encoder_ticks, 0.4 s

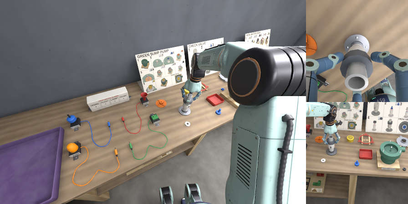R joints 7 24 84 1 61 139, 523 -67 118, 0 0 -100, -84 -55 0, 59, tips 0 -36 147, 32 19 147, -33 19 147. Torso joints 189. Camera 57 202 618, 68 -7 -73, -10 -100 0
2131,2318,3008,2065,2744,3631,59,0,-36,147,32,19,147,-33,19,147,189

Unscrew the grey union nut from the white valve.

2130,2318,3007,2065,2744,3594,39,0,-23,143,16,9,142,-17,10,142,189
